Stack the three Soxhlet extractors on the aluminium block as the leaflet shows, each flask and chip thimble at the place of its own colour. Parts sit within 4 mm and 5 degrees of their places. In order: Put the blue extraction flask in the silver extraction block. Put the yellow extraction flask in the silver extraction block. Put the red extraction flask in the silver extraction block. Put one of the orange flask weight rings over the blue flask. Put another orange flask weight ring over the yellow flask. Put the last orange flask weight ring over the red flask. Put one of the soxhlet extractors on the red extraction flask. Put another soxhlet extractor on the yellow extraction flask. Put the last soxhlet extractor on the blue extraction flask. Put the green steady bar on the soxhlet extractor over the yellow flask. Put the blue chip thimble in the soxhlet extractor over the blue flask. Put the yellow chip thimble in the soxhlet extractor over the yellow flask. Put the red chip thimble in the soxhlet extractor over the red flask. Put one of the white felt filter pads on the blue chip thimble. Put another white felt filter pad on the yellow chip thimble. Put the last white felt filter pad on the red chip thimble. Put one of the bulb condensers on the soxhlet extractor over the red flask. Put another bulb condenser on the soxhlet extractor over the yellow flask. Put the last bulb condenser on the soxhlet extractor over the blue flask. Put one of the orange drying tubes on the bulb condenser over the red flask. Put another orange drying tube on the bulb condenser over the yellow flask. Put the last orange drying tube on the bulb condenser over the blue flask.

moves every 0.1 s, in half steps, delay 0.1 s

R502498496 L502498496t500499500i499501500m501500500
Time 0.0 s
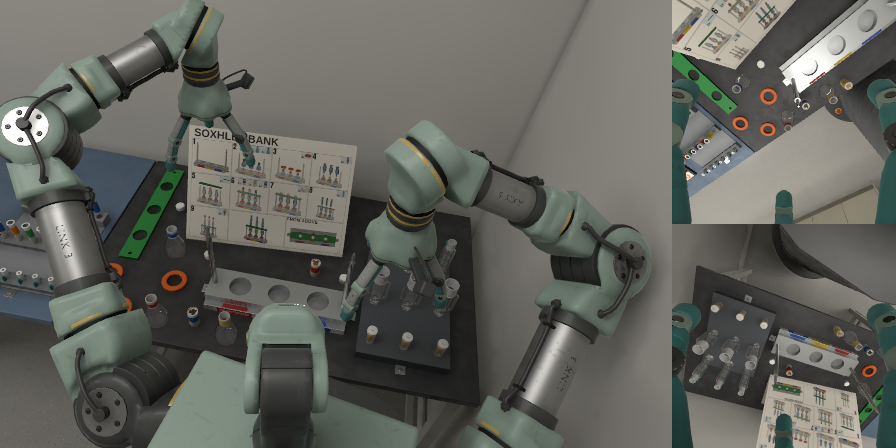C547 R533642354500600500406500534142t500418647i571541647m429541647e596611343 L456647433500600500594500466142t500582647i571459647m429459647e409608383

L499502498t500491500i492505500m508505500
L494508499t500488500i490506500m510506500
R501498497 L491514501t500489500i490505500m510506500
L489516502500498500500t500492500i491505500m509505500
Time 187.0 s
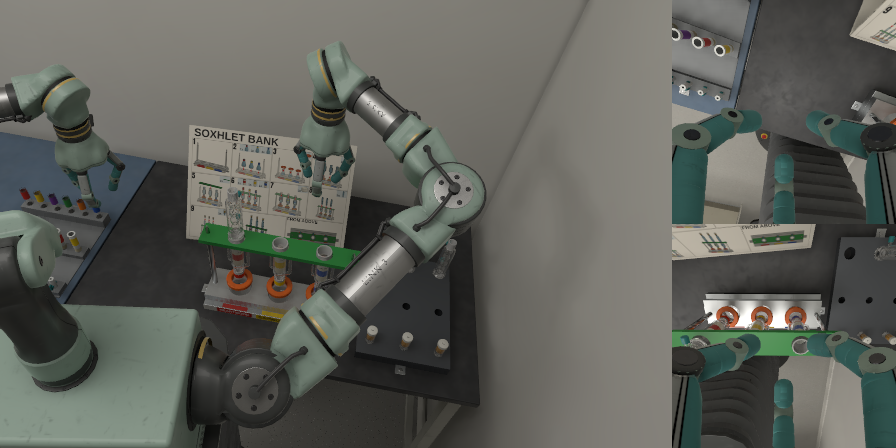C547 R512659426499600500576500435046t500469646i527515647m473515647e554616371 L395683435500600500577500563044t500530647i526485647m474485647e335625396

R608570518
R607570516
R607568516
R605568517
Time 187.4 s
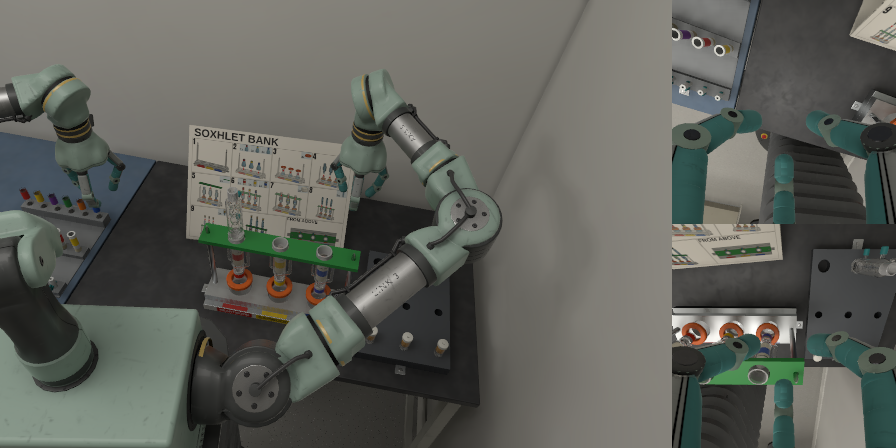C547 R532672430499600500576500435046t500469646i527515647m473515647e561625366 L395683435500600500577500563044t500530647i526485647m474485647e335625396

R606568519
R605570517
R605570517
R602570517502502499500
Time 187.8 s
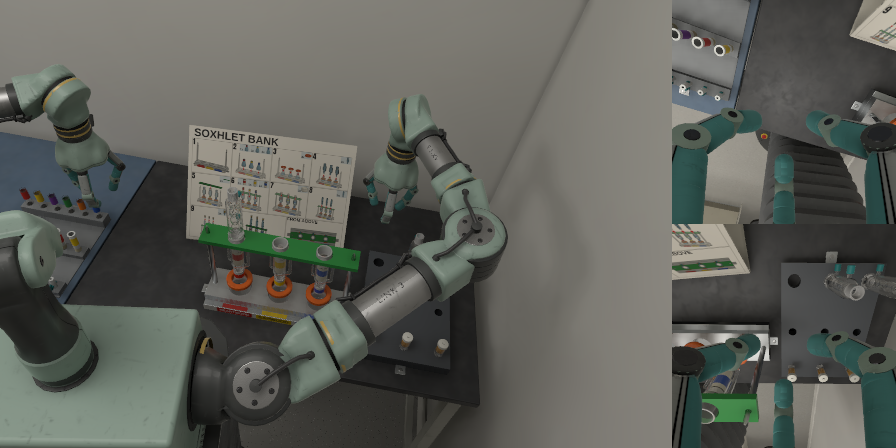C547 R551684433499600500576500435046t500469646i527515647m473515647e565632364 L395683435500600500577500563044t500530647i526485647m474485647e335625396

R598568517
R588564513
R567554510
R546542507
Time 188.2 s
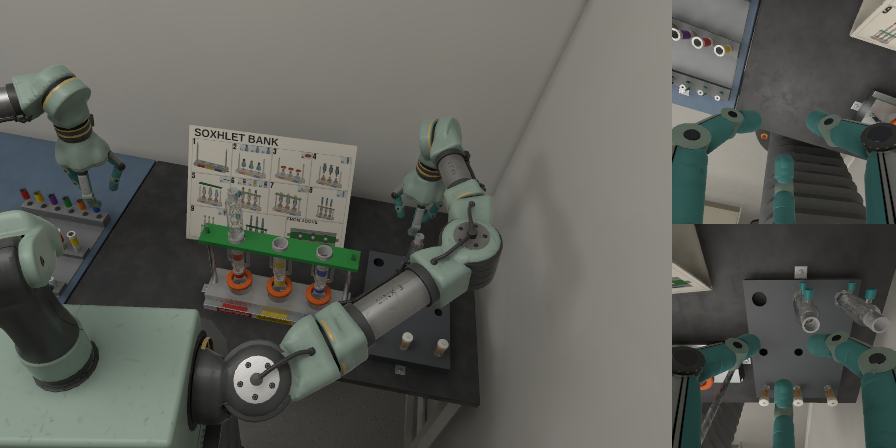C547 R569697437499600500576500435046t500469646i527515647m473515647e565638366 L395683435500600500577500563044t500530647i526485647m474485647e335625396

R523524502
hold
R499498498
hold
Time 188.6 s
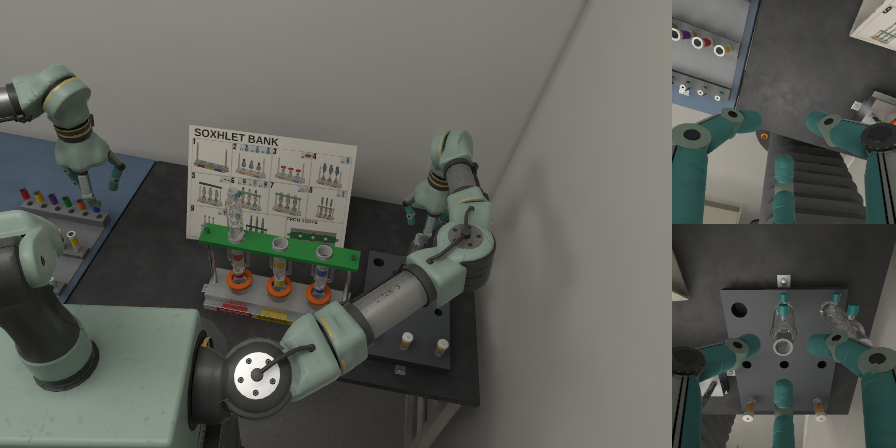C547 R575703438500600500576500435046t500469646i527515647m473515647e565641367 L395683435500600500577500563044t500530647i526485647m474485647e335625396

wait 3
R496494498
R493494497
hold
hold
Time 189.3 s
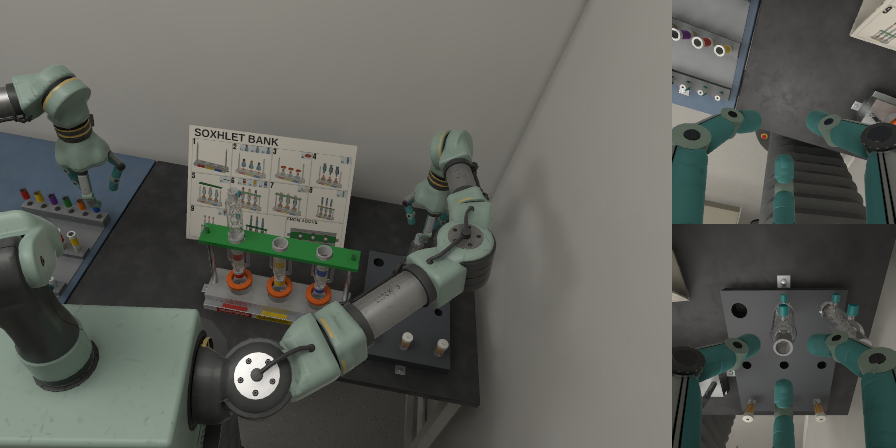C547 R575703438500600500576500435046t500469646i527515647m473515647e565641367 L395683435500600500577500563044t500530647i526485647m474485647e335625396

hold
R498508497
R500520496
R500538496
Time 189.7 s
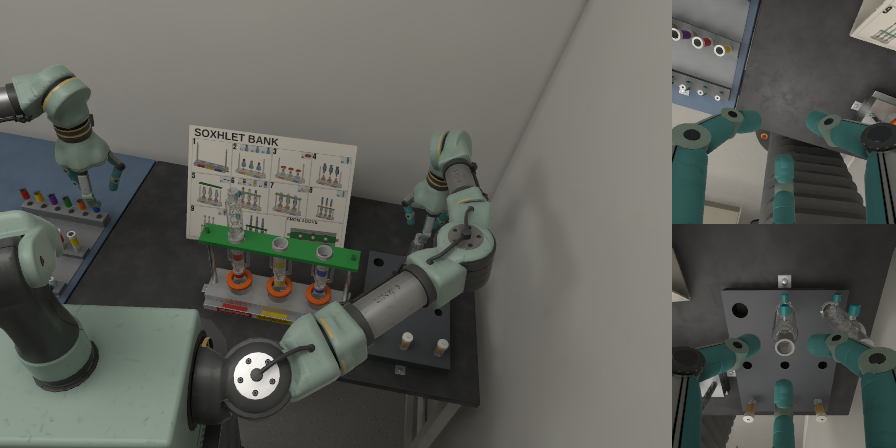C547 R575704438500600500576500435046t500469646i527515647m473515647e565641367 L395683435500600500577500563044t500530647i526485647m474485647e335625396

R498548497
R498556497
R498554497
R498548497
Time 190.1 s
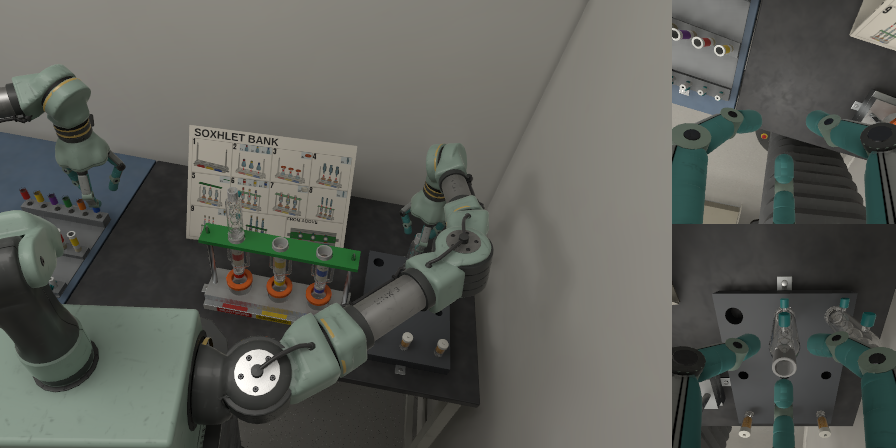C547 R575712438500600500576500435046t500469646i527515647m473515647e565645367 L395683435500600500577500563044t500530647i526485647m474485647e335625396

R498536497
R498522497
hold
hold
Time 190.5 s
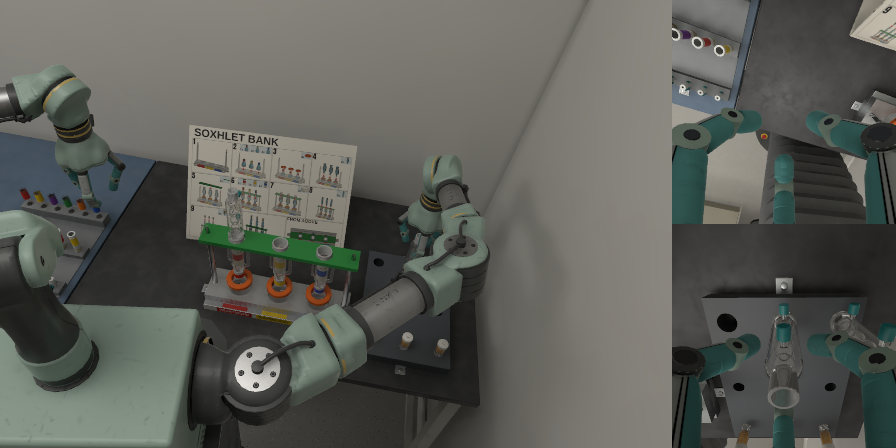C547 R575720437500600500576500435046t500469646i527515647m473515647e565649368 L395683435500600500577500563044t500530647i526485647m474485647e335625396

Rt500504500i496498500m504498500
Rt500512500i490494500m511494500
Ri490494500m511494500
Rt500511500i490494500m510494500
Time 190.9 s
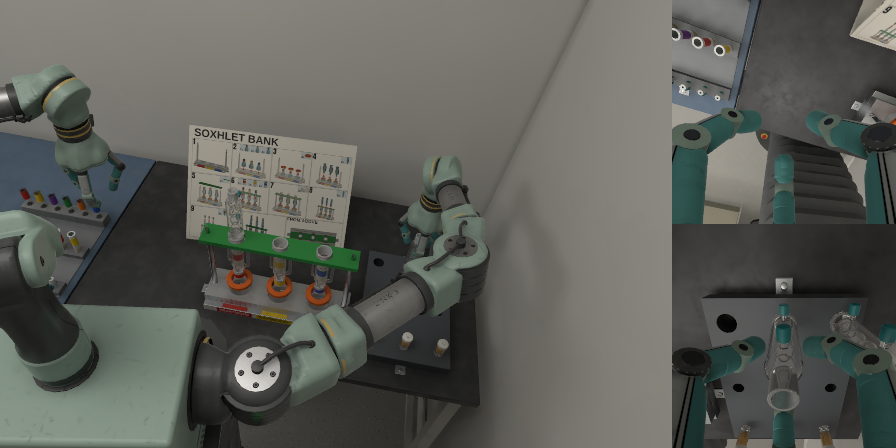C547 R575720437500600500576500435032t500476647i521512647m479512647e565649368 L395683435500600500577500563044t500530647i526485647m474485647e335625396

Rt500502499i497498498m504498498
Rt500504497i493496495m508495495
Rt500505496i492496495
R497496499
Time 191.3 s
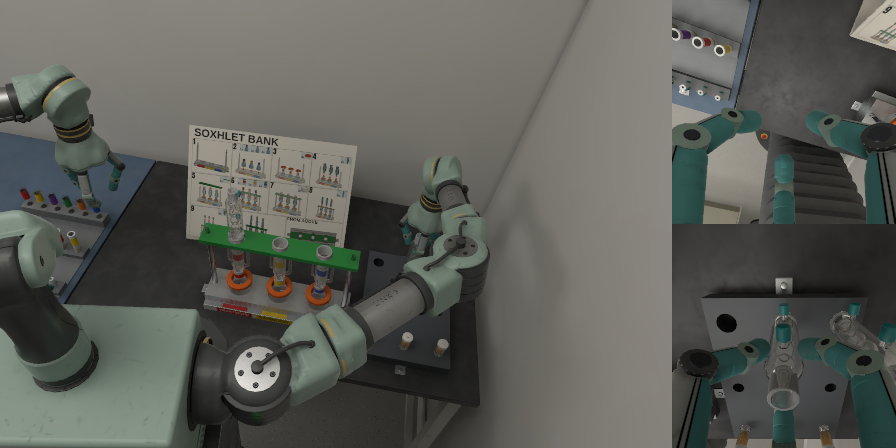C547 R575720437500600500576500435027t500478646i519510646m481511647e565649368 L395683435500600500577500563044t500530647i526485647m474485647e335625396

Ri493497497
hold
hold
R498480497
R498462497
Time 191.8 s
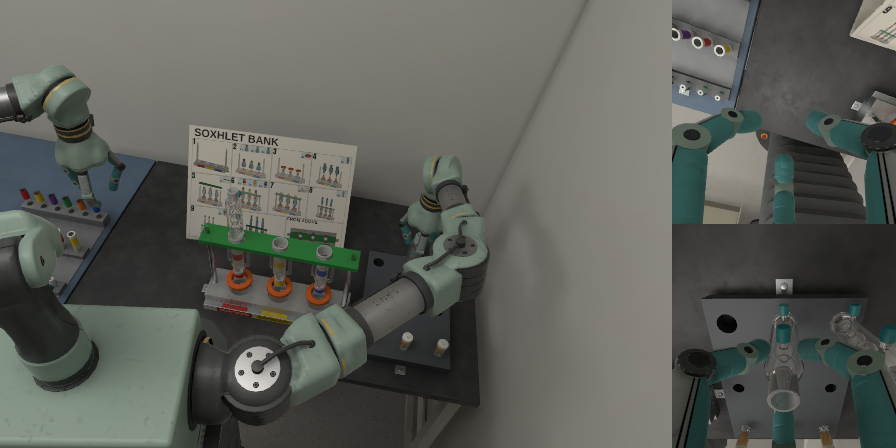C547 R575720438500600500576500435027t500478646i519511646m481511647e565649368 L395683435500600500577500563044t500530647i526485647m474485647e335625396

R498446497
R495436496
R488422496
R479408492
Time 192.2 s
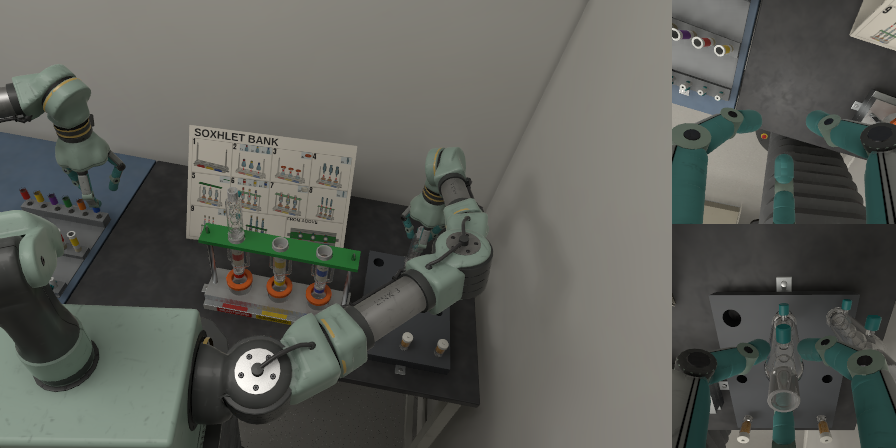C547 R575713437500600500576500435027t500478646i519511646m481511647e565646367 L395683435500600500577500563044t500530647i526485647m474485647e335625396

R459398488
R443394481
R424396476
R415400473
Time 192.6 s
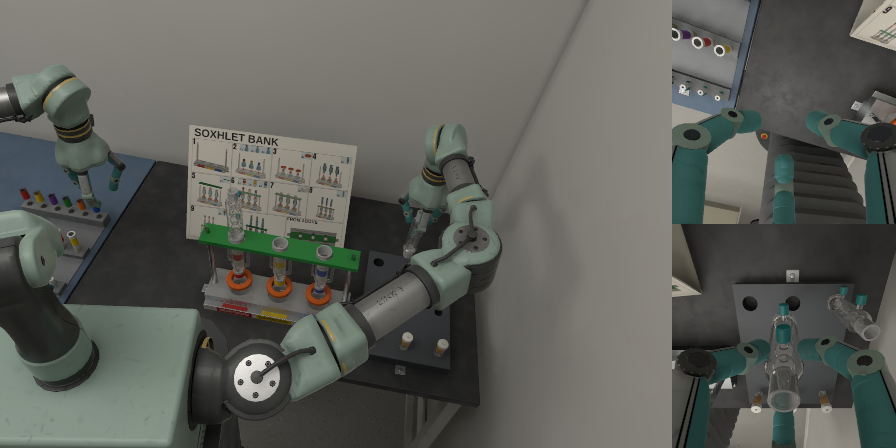C547 R569696436500600500576500435027t500478646i519511646m481511647e566638365 L395683435500600500577500563044t500530647i526485647m474485647e335625396

R406408469
R403412468
R400416468
R400418468
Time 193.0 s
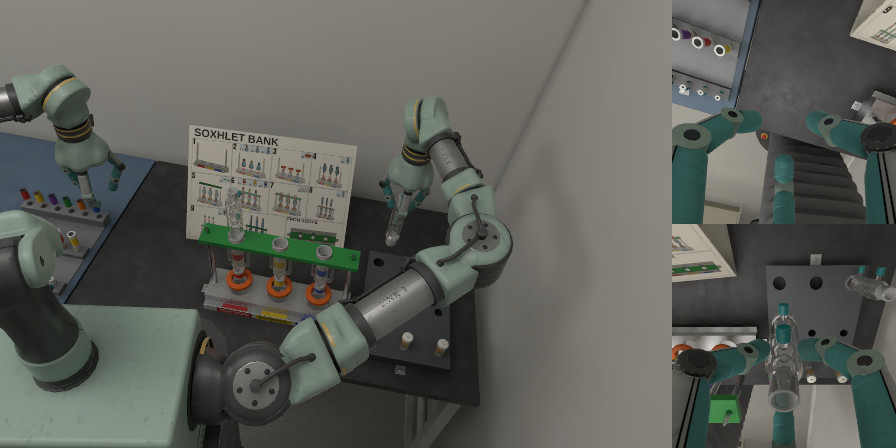C547 R554680431500600501576500435027t500478646i519511646m481511647e566631362 L395683435500600500577500563044t500530647i526485647m474485647e335625396

R397420467
R397422467
R395424467
R393428465
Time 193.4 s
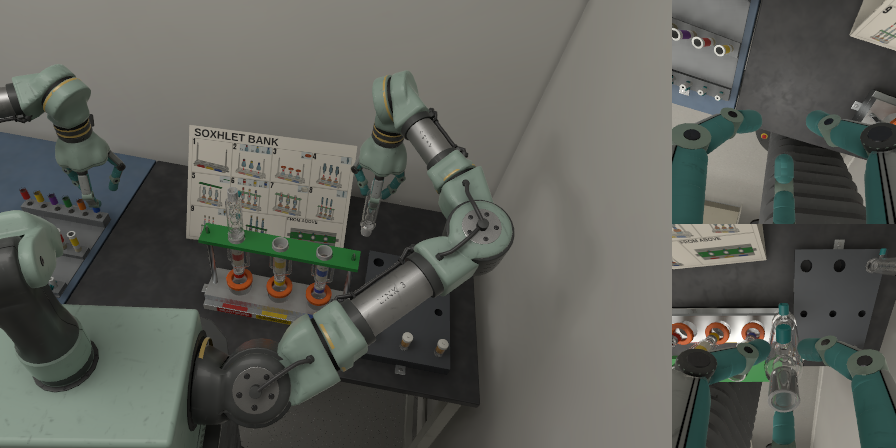C547 R537667426500600501576500435027t500478646i519511646m481511647e563623362 L395683435500600500577500563044t500530647i526485647m474485647e335625396

R389436465
R385444463
R381460463
R380476462
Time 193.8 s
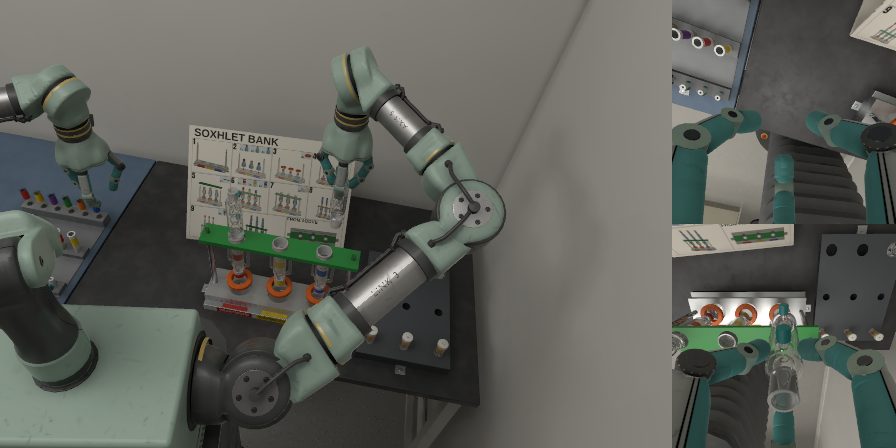C547 R518655421500600501576500435027t500478646i519511646m481511647e557616366 L395683435500600500577500563044t500530647i526485647m474485647e335625396

R386500465
R398516469
R424528476
R450530484
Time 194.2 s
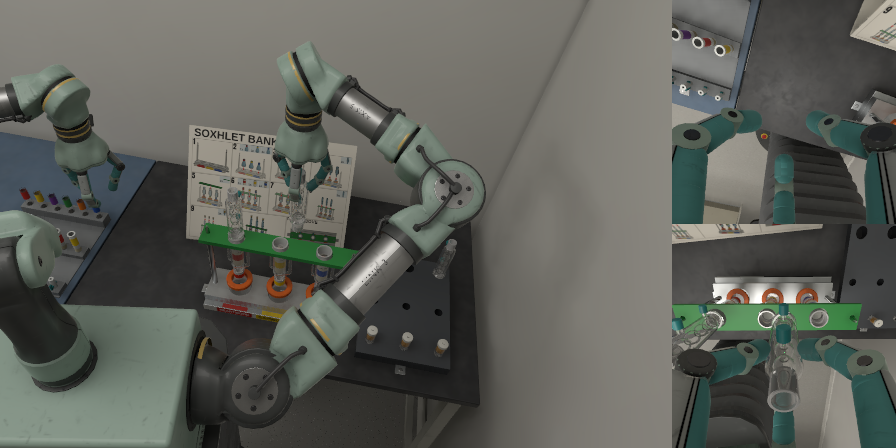C547 R498654415501600501576500435027t500478646i519511646m481511647e551614373 L395683435500600500577500563044t500530647i526485647m474485647e335625396

R475522490
hold
hold
hold
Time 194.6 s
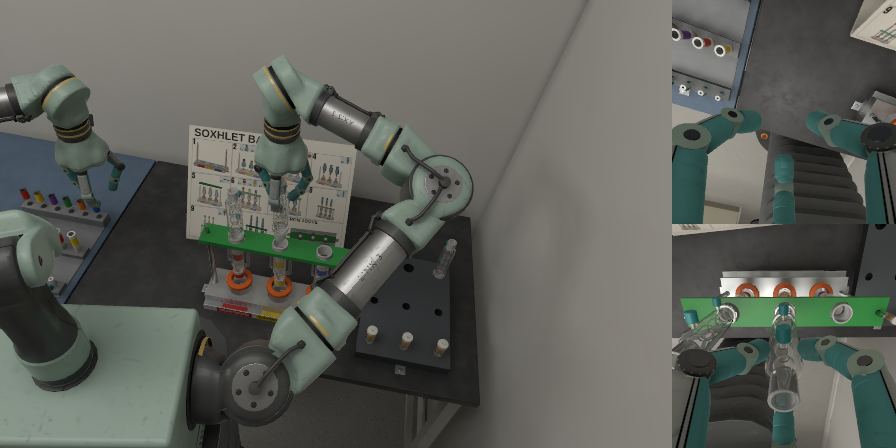C547 R491659413500600500576500435027t500478646i519511646m481511647e549616377 L395683435500600500577500563044t500530647i526485647m474485647e335625396

hold
hold
R502498499
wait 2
R501498497
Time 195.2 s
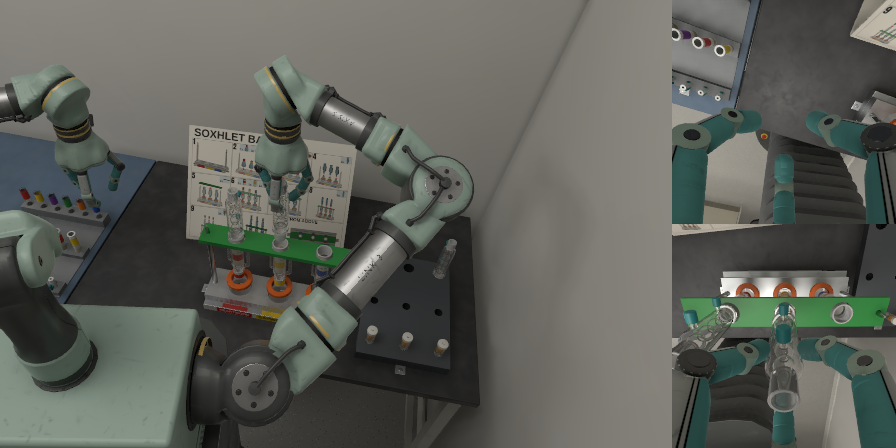C547 R491659413500600500576500435027t500478646i519511646m481511647e549616376 L395683435500600500577500563044t500530647i526485647m474485647e335625396

hold
hold
R500506496
R499514494
R499520494500502500500
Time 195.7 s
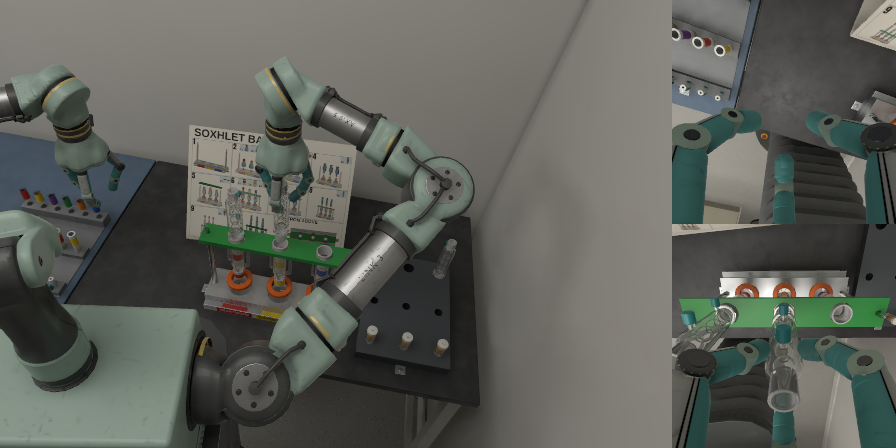C547 R492659413500600500576500435027t500478646i519511646m481511647e549617376 L395683435500600500577500563044t500530647i526485647m474485647e335625396

R500522496
R500526496
R499530498
R498532497e503514505
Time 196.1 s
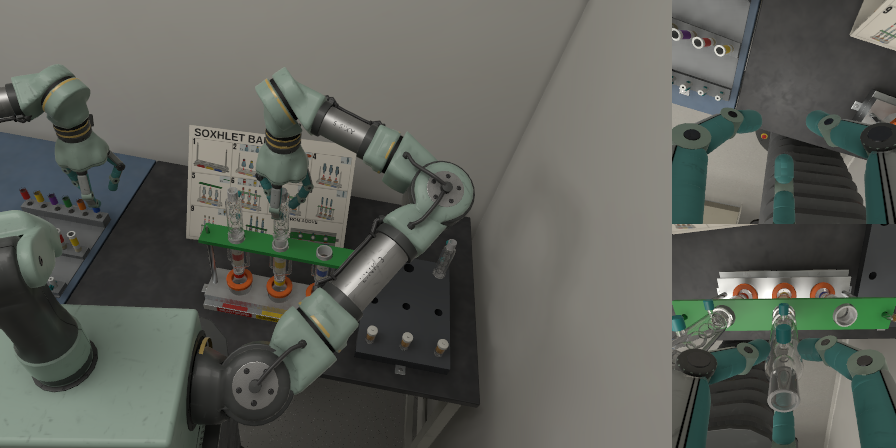C547 R492664412500600500575500434027t500478646i519511646m481511647e550619377 L395683435500600500577500563044t500530647i526485647m474485647e335625396

R499530498m507494496
R500520496
hold
hold
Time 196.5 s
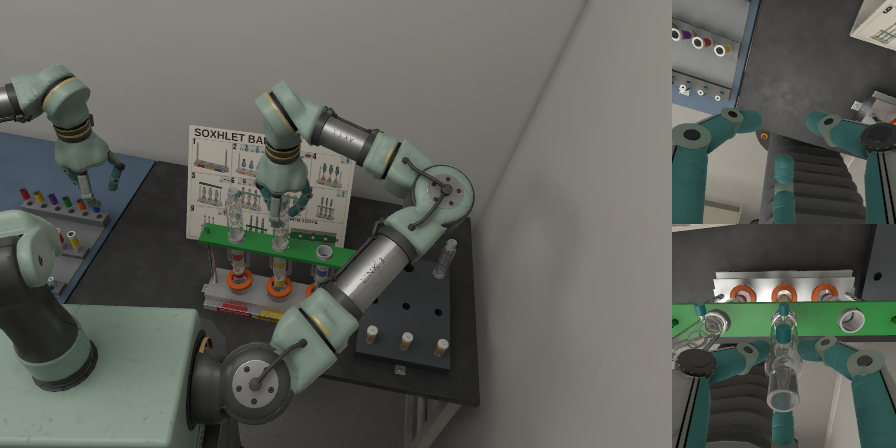C547 R492669412500600500575500434027t500478646i519511646m481510646e551622377 L395683435500600500577500563044t500530647i526485647m474485647e335625396

hold
R499498498t500503499i497498499m504498498
Rt500501500i500499500m501500500
Rt500498500i501501500m499501500
Rt500498500i502501500m498501500
hold
Rt500499500
R499488498t500494500i505503500m494503500
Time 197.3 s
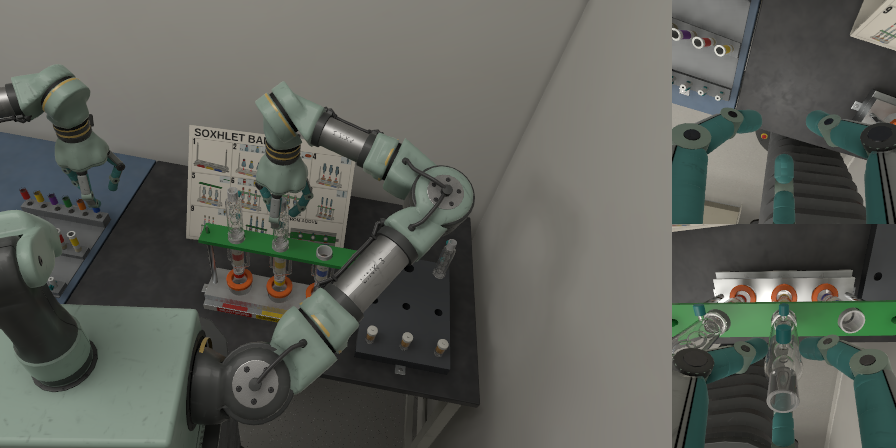C547 R492669412500600500575500434032t500476646i521512646m479511646e551622377 L395683435500600500577500563044t500530647i526485647m474485647e335625396

R499468498i505503500m494504500
R499446498i505503500
R498430497t500498500m498502500
R501428497
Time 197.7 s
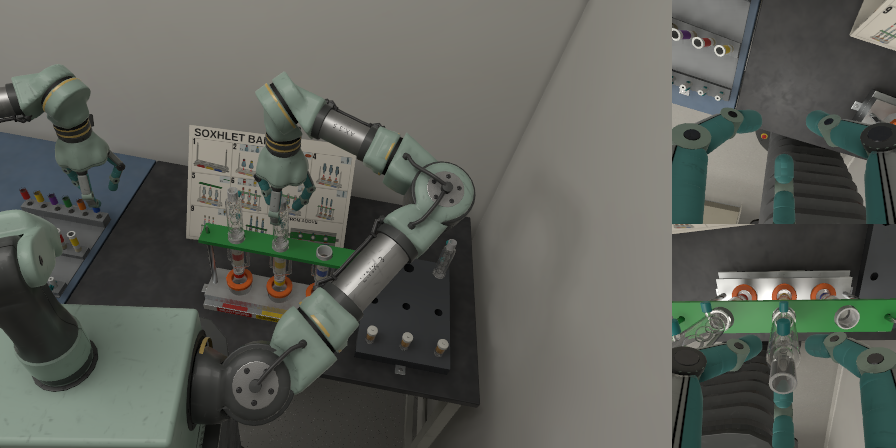C547 R492664413500600500575500434044t500470646i526514646m473515646e551620377 L395683435500600500577500563044t500530647i526485647m474485647e335625396

R505438497
R521454503
R546466509
R577478518
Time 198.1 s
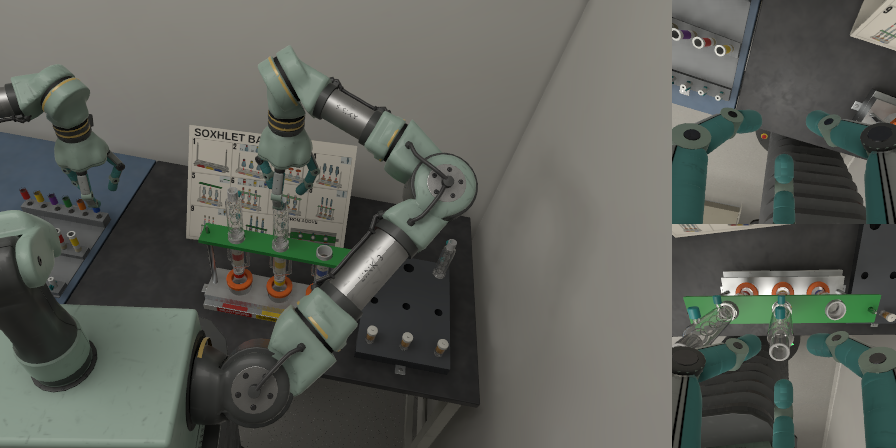C547 R493654413500600500575500434045t500469646i527515646m473515646e549613374 L395683435500600500577500563044t500530647i526485647m474485647e335625396

R605488525
R621500528
R629510530
R628524529
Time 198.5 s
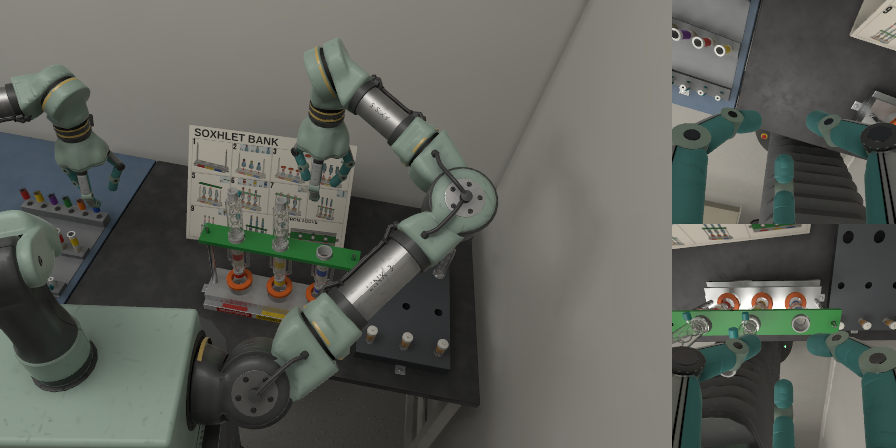C547 R512652418499600500575500434045t500469646i527515646m473515646e555613367 L395683435500600500577500563044t500530647i526485647m474485647e335625396

R626538528
R621554524501498497500
R616564520
R612572518
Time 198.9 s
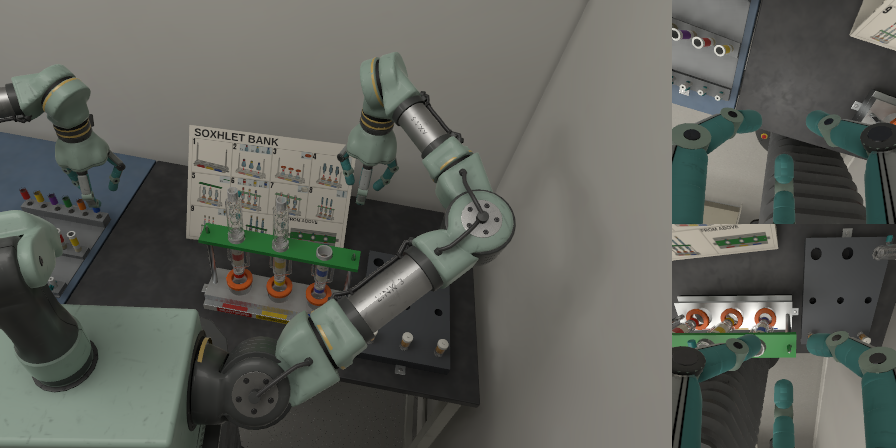C547 R534660423500600500575500434045t500469646i527515646m473515646e561618361 L395683435500600500577500563044t500530647i526485647m474485647e335625396

R612574518
R612574518
R610572519
R610572519
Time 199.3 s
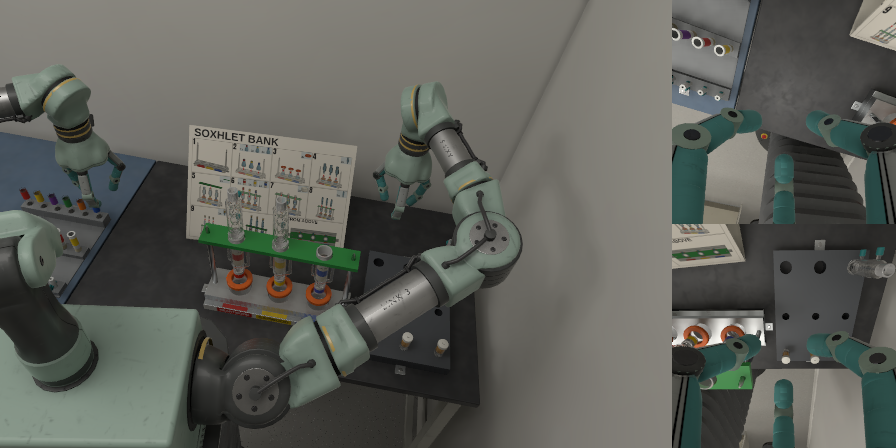C547 R551672426500600500576500435045t500469646i527515646m473515646e566626358 L395683435500600500577500563044t500530647i526485647m474485647e335625396

R610572519
R609574517
R609574517
R607572516
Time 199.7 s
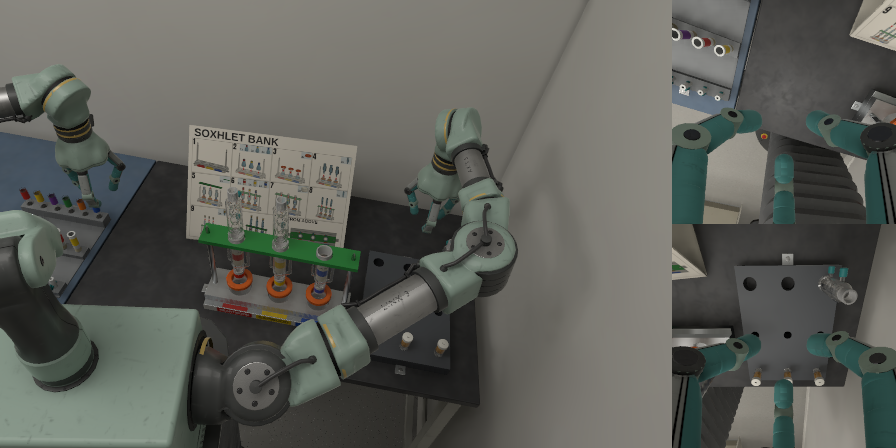C547 R574687430500600500576500434045t500469646i527515646m473515646e568633359 L395683435500600500577500563044t500530647i526485647m474485647e335625396

R601570515
R586564513
R562552509
R538534505
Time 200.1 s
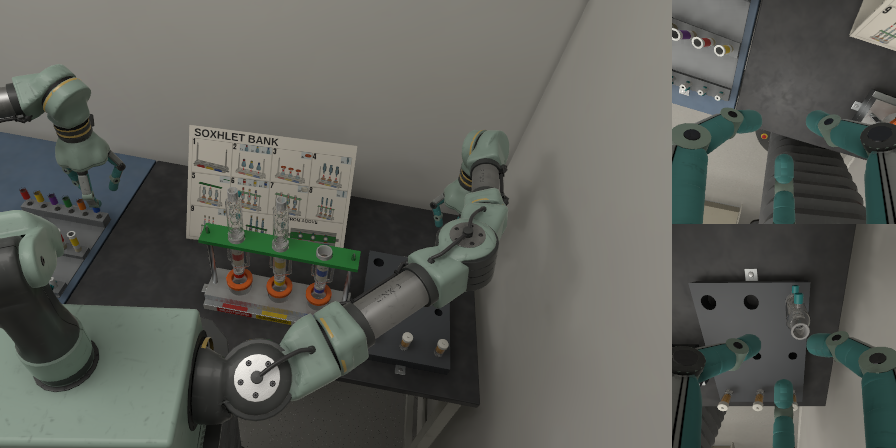C547 R591700433500600499576500435045t500469646i527515646m473515646e565639366 L395683435500600500577500563044t500530647i526485647m474485647e335625396

R514516500
hold
hold
R498496497
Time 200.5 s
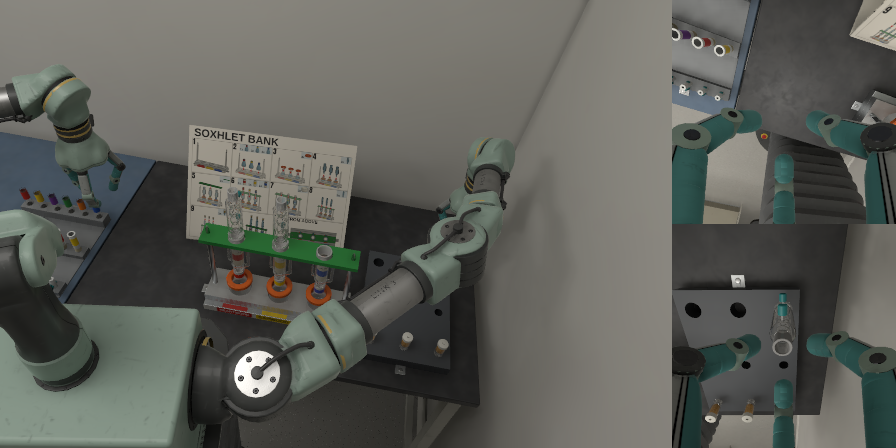C547 R595703434500600500576500435045t500469646i527515646m473515646e563642370 L395683435500600500577500563044t500530647i526485647m474485647e335625396

hold
hold
hold
hold
R495494496
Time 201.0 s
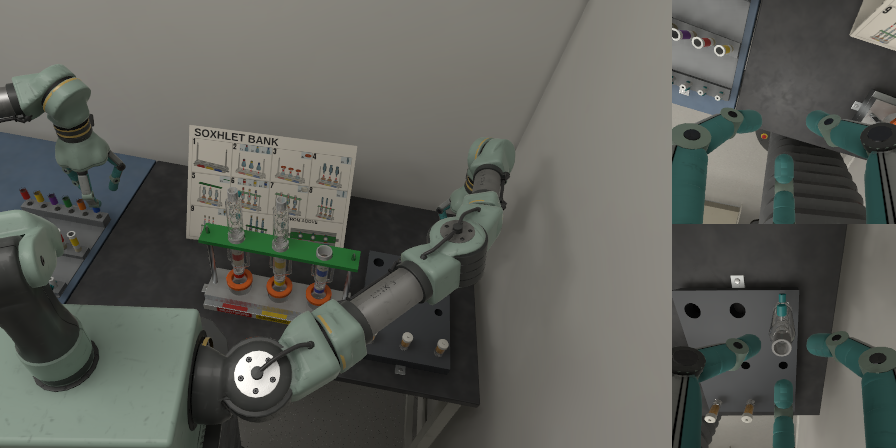C547 R595704434500600500576500435045t500469646i527515646m473515646e563642370 L395683435500600500577500563044t500530647i526485647m474485647e335625396

R494494494
R494494494
hold
hold
hold
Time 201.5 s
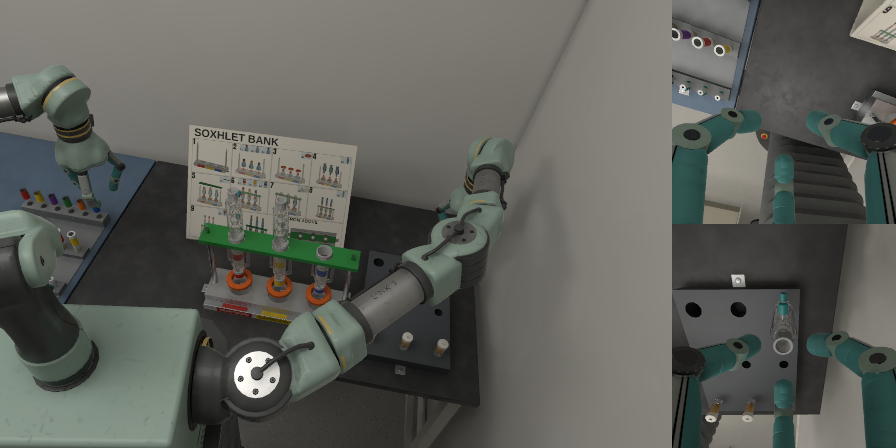C547 R595703434500600500576500435045t500469646i527515646m473515646e564642370 L395683435500600500577500563044t500530647i526485647m474485647e335625396

R496508498
R496520498
R496538498
R496548498
R495554496
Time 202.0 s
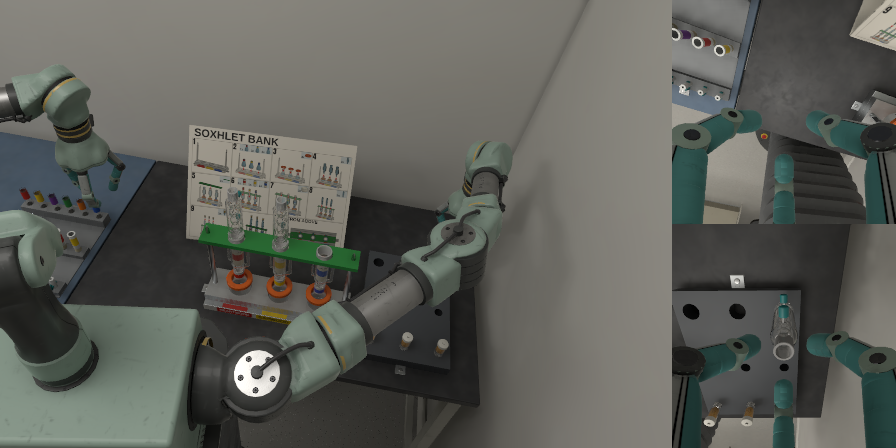C547 R595707434500600500576500435045t500469646i527515646m473515646e564644370 L395683435500600500577500563044t500530647i526485647m474485647e335625396

R495554496
R497546495
R498536497
R498520497
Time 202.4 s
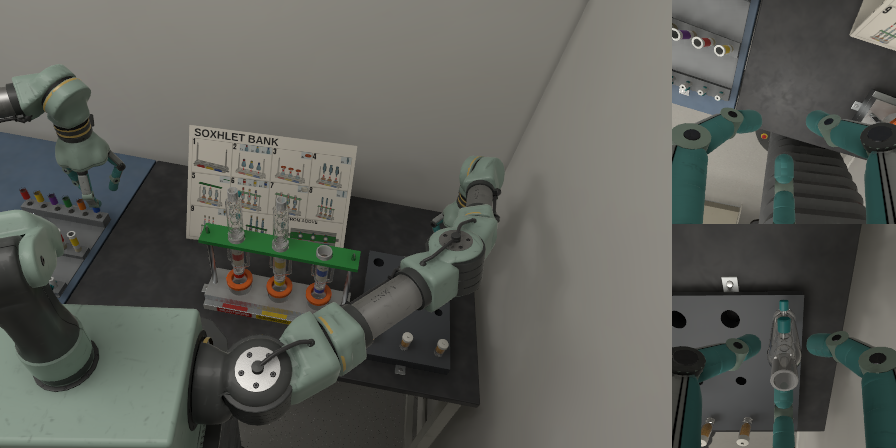C547 R594715434500600500576500435045t500469646i527515646m473515646e564649370 L395683435500600500577500563044t500530647i526485647m474485647e335625396

hold
hold
Rt500503500i497499500m504498500
Rt500511500i490495500m510494500
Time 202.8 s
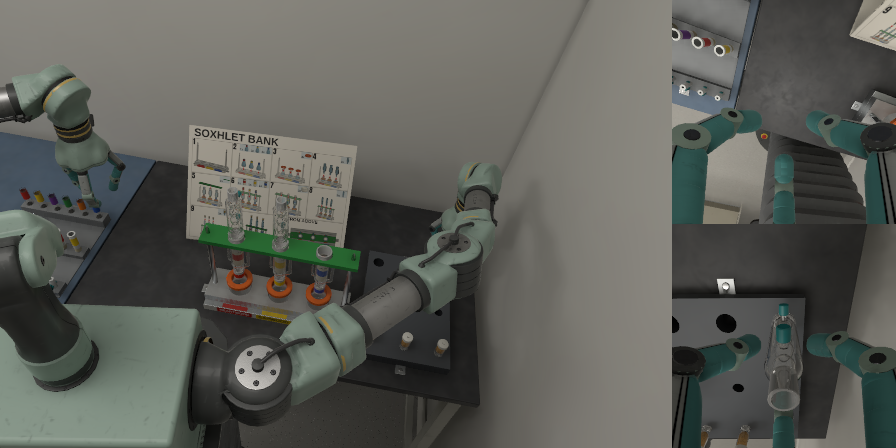C547 R594720434500600500576500435045t500469646i527515646m473515646e564651370 L395683435500600500577500563044t500530647i526485647m474485647e335625396

Rm510494500
Rt500511500i490494500m510494500
Rt500501500i498499499m503499499
Rt500503498i494497497m507496496
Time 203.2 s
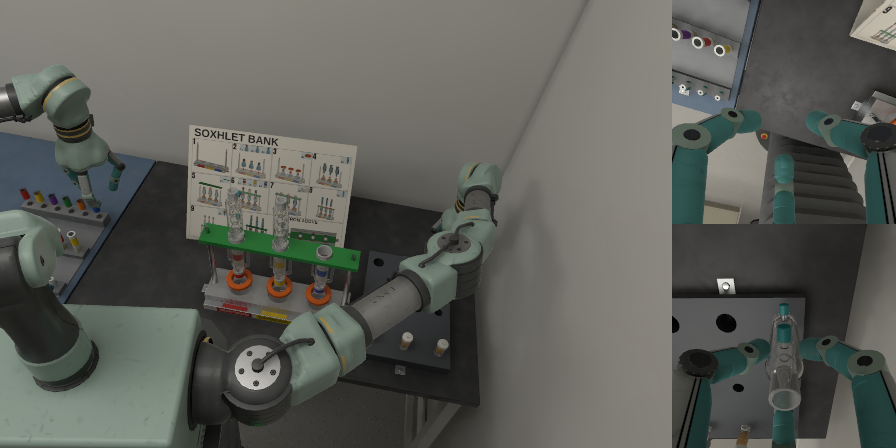C547 R594720434500600500576500435028t500478647i520511647m481511648e564651370 L395683435500600500577500563044t500530647i526485647m474485647e335625396

Rt500505497i492496495m508495495
hold
Ri493496497m507496497
hold
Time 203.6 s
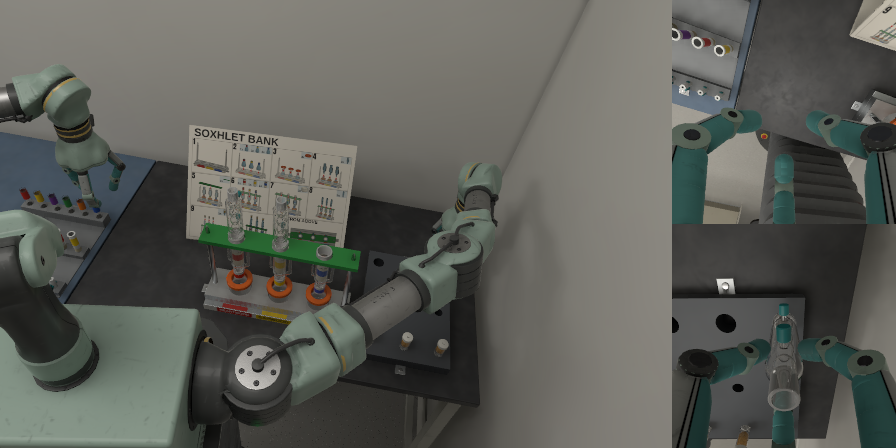C547 R595720434500600500576500435027t500478646i519511646m481510646e564651370 L395683435500600500577500563044t500530647i526485647m474485647e335625396

hold
R496478498
R496460498
R496442498
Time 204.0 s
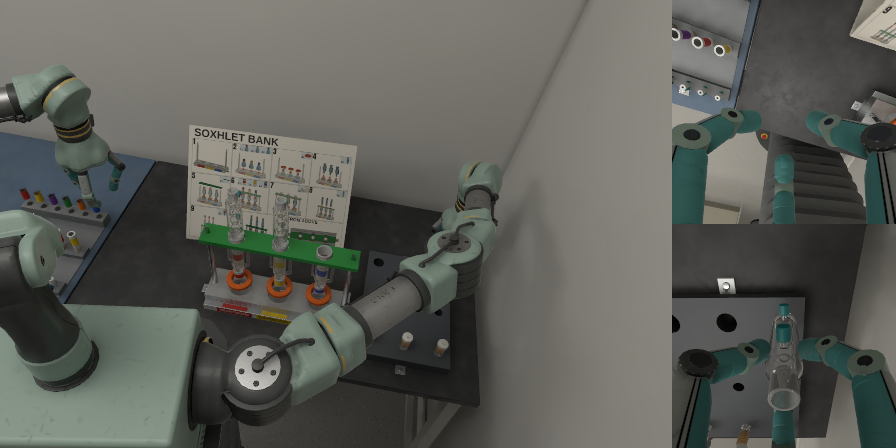C547 R594718434500600500576500435027t500478646i519511646m481510646e564650370 L395683435500600500577500563044t500530647i526485647m474485647e335625396

R494432494
R483414492
R469400488
R449388482
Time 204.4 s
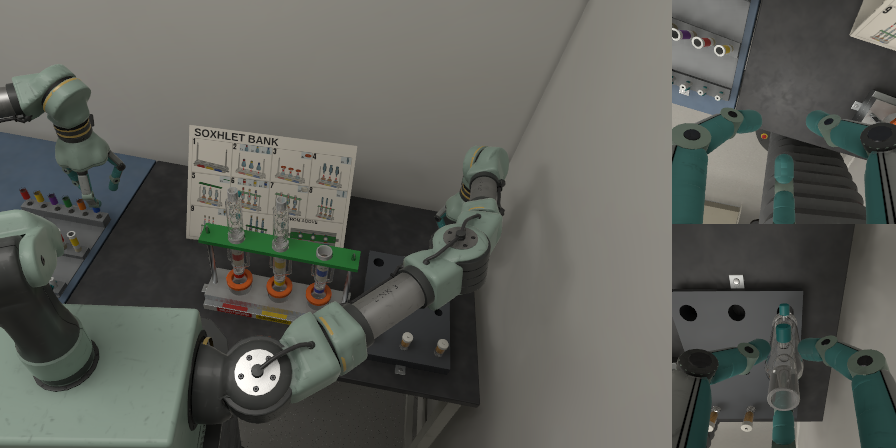C547 R593706433500600500576500435027t500478646i519511646m481510646e564645369 L395683435500600500577500563044t500530647i526485647m474485647e335625396

R431386477
R417392472
R407398471
R402404467
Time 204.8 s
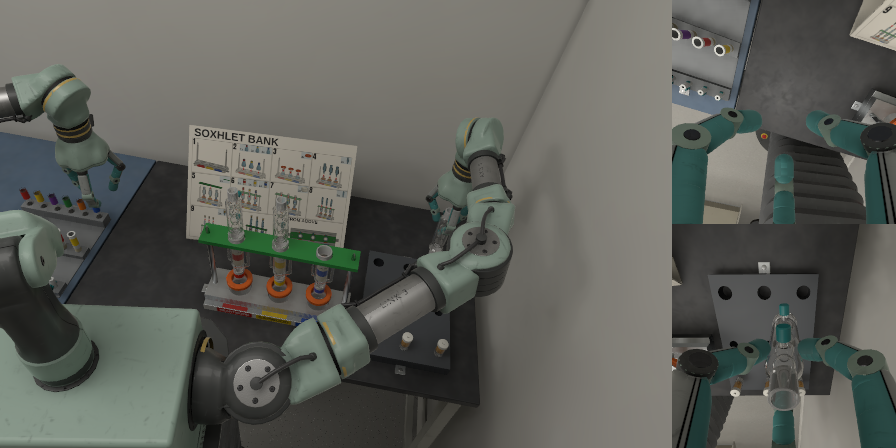C547 R582688430501600500576500435027t500478646i519511646m481510646e567635361 L395683435500600500577500563044t500530647i526485647m474485647e335625396

R397408467
R396410466
R395412464
R392414463
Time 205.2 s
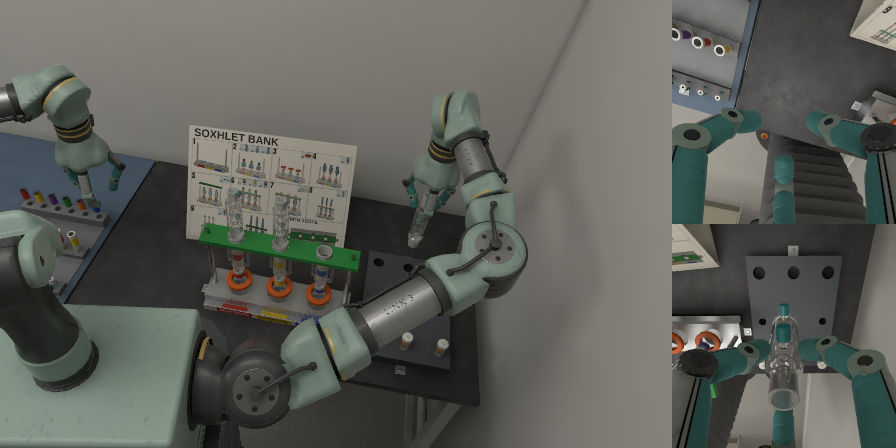C547 R566674425501600500576500435027t500478646i519511646m481510646e568628355 L395683435500600500577500563044t500530647i526485647m474485647e335625396

R391418461
R388424459498498501500
R385434458
R378450458
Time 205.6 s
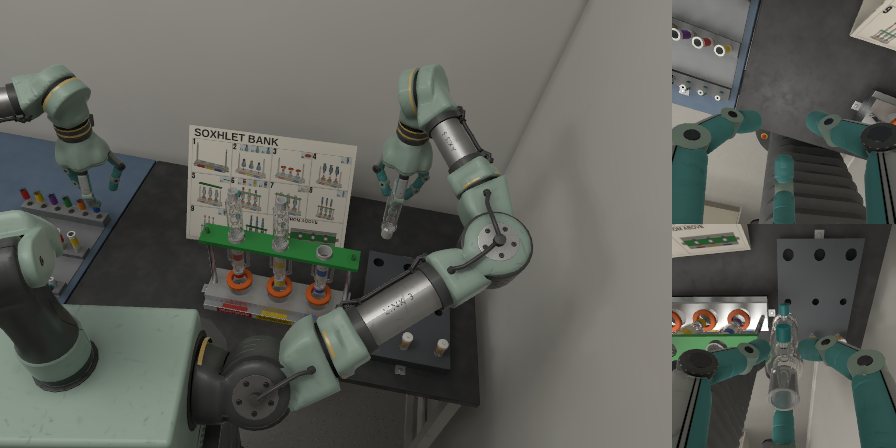C547 R545658418501600500576500435027t500478646i519511646m481510646e566621354 L395683435500600500577500563044t500530647i526485647m474485647e335625396

R375468458
R378490458
R390510463
R417524472
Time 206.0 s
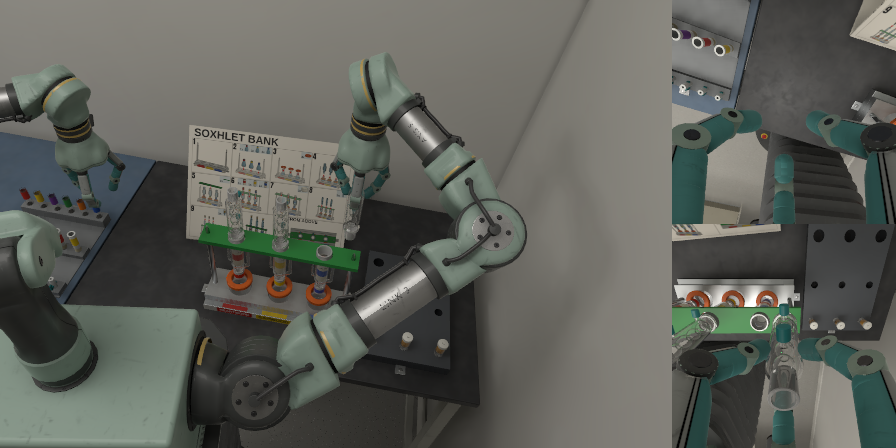C547 R524654411501600500576499435027t500478646i519511646m481510646e563617357 L395683435500600500577500563044t500530647i526485647m474485647e335625396

R445530480
R471522487
hold
hold
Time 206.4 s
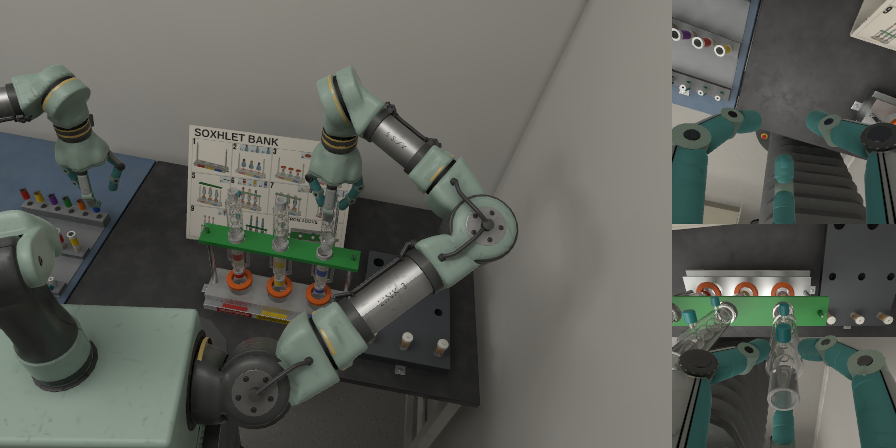C547 R515659408501600500576499435027t500478646i519511646m481510646e562620361 L395683435500600500577500563044t500530647i526485647m474485647e335625396

hold
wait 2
R500498500
hold
hold
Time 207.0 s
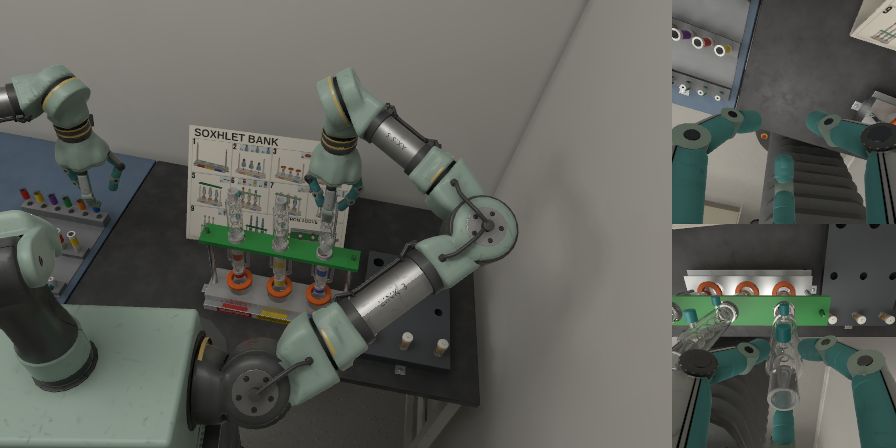C547 R515659408500600500576500435027t500478646i519511646m481510646e562620361 L395683435500600500577500563044t500530647i526485647m474485647e335625396

R499498498
hold
hold
R496508498500502500500
R494518499500504500500
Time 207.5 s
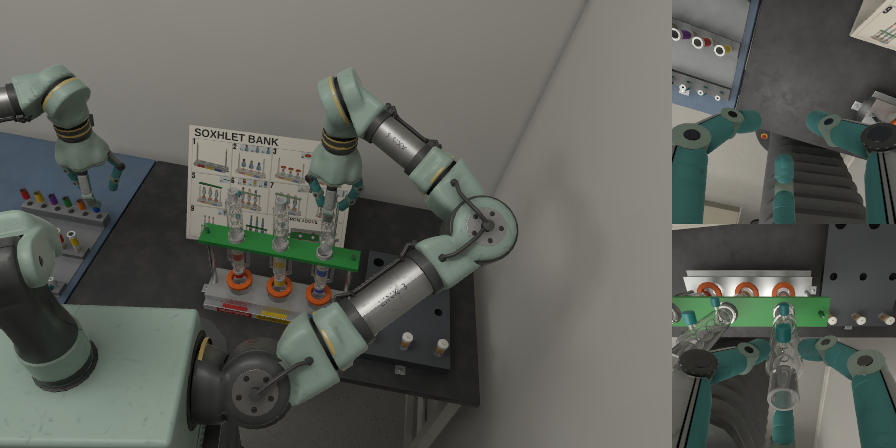C547 R515659408500600500576500435027t500478646i519511646m481510646e562620361 L395683435500600500577500563044t500530647i526485647m474485647e335625396

R494528499
R497532499
R499538498
R499538498
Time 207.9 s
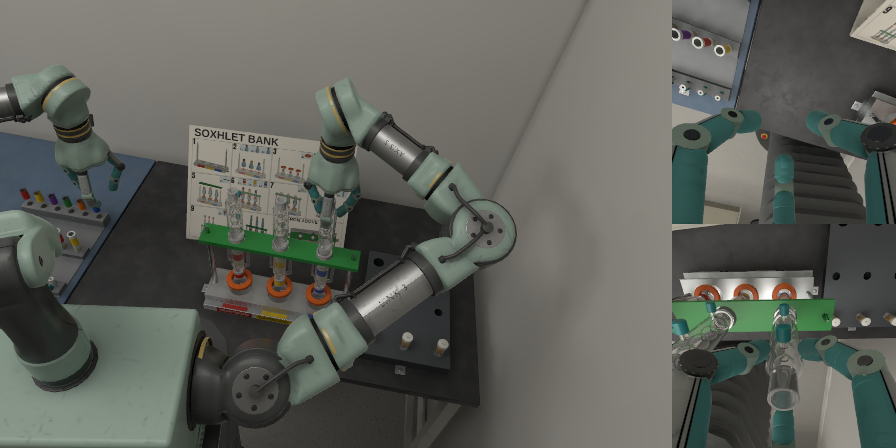C547 R514664409500600500575500434027t500478646i519511646m481510646e563623362 L395683435500600500577500563044t500530647i526485647m474485647e335625396

R498528497
hold
hold
hold
